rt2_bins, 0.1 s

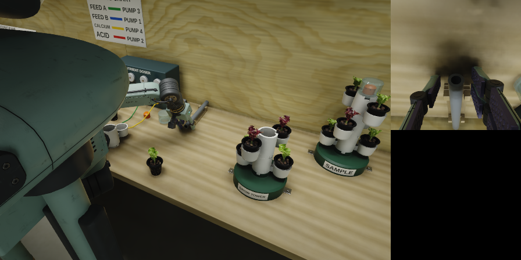R 775 -25 27, 50 -4 -87, 9 100 0, 44. Base. Camera -35 -355 606, 77 28 -57, 33 -94 -1

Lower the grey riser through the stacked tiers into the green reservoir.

0 128 128 128 128 128 128 246 128 128 128
